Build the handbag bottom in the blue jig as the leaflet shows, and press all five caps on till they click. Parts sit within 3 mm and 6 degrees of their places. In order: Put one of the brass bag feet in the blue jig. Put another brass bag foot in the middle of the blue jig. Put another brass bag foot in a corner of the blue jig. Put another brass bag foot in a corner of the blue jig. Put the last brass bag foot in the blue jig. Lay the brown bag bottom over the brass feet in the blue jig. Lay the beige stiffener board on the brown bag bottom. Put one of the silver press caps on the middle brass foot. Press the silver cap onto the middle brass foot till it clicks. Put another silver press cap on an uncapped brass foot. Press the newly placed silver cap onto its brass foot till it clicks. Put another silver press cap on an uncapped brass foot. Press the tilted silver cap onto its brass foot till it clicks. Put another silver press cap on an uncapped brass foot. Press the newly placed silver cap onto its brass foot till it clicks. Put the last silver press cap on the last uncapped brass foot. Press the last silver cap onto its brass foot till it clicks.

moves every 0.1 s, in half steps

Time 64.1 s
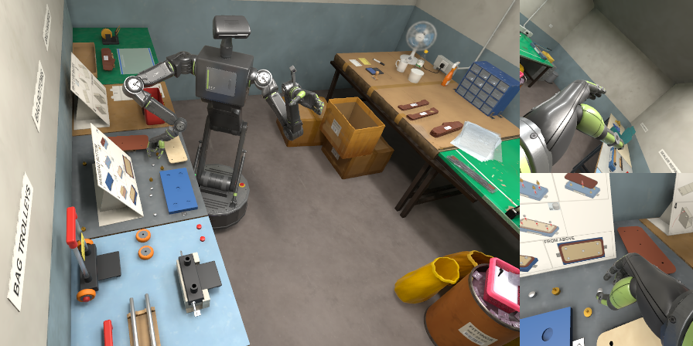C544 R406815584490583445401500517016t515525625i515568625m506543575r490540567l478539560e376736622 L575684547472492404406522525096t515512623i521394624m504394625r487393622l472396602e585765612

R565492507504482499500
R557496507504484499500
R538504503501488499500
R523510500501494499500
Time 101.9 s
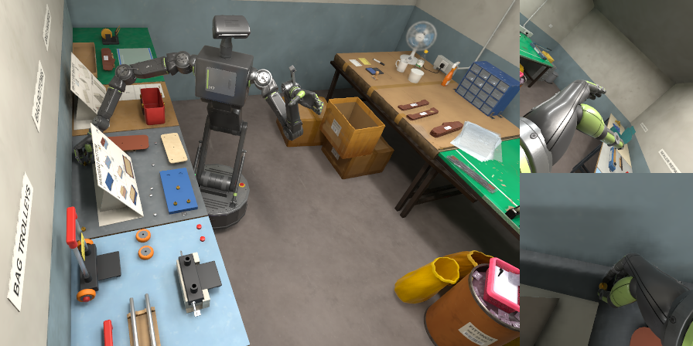C544 R318826569520580443405500468005t515532624i516559625m507544568r490540561l479540555e355746663 L574684547472492404406522525096t515512623i521394624m504394625r487393622l472396602e585765612

Rm500500497r500500497l500501498
Rm500500497l500501498
Rt501509498i501491497m500500497r500501497l500501498
Rt501507499i501493498l500501498
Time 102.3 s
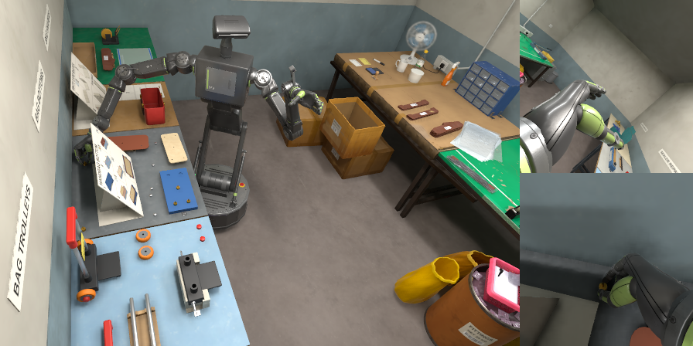C544 R318826569519580443405500468005t515531624i516559626m507544565r490541558l478541552e355746664 L574684547472492404406522525096t515512623i521394624m504394625r487393622l472396602e585765612

Rt500505499i500495499m500501499r500502499l500500499
Rt500504499i500497499m500500501r500501501l500500501
Rt500503499i500497499m500500503r500501502l501499503
Rm500500504r500500503l501499503
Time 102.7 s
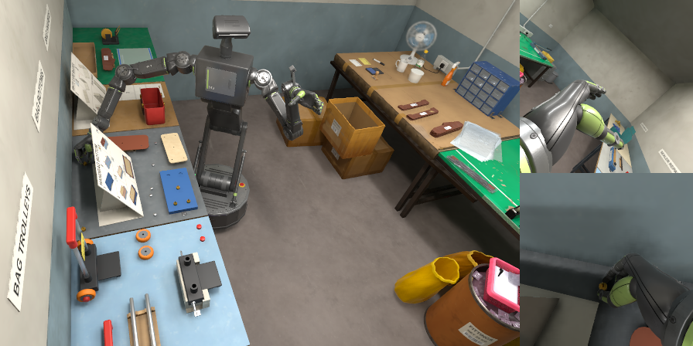C544 R318826569519580443405500468006t515531624i515560626m507544566r490542559l479541553e355746664 L574684547472492404406522525096t515512623i521394624m504394625r487393622l472396602e585765612

Rt500502499i501498499m499500504r500499503l501499503
R503486503i500498499m499500504r500499503l500499503
R504464504t500504499i501497499
R513442518500502500500t500508498i501493498m500500501l500500501
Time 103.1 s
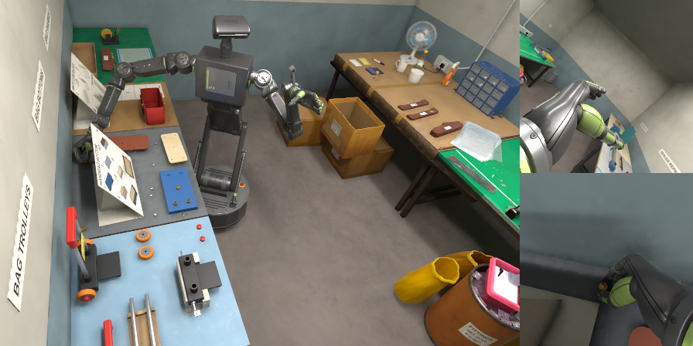C544 R318821570519580443405500468006t515531624i516560625m506544570r490541562l479540557e354743665 L574684546472492404406522525096t515512623i521394624m504394625r487393622l472396602e585765612

R529428539500504500500t501512497i502488497m500500498r499500499l500501498
R542424554500508500500t501515496i502485495m500500497r499500497
R549424564500508500500m500500497
R556426565499508499500t501512497i502487496m500500497r500501497l501501498
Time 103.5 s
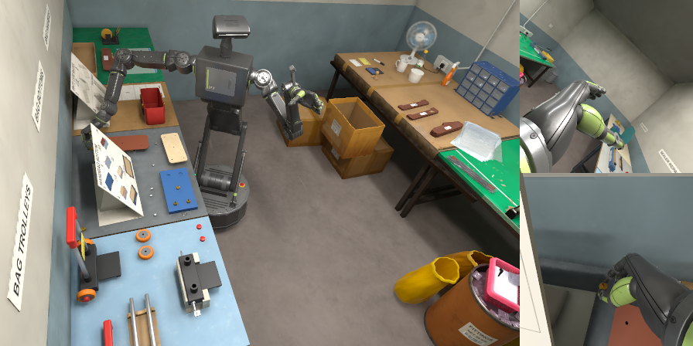C544 R327805582516580442404500474005t515532624i516559625m506544567r490541560l478541554e351732680 L574683547472492404406522525096t515512623i521394624m504394625r487393622l472396602e585765612

R561428564499508499500t501509497i501490497m500500497r500501497l501501498
R570436554500508500500t501507498i501493498m500500497l500501498
R584442539500510500500t500505499i500495499m500501498r500501499
R597454521500512500500t500504499i500496499m500500501r500500501l500499500
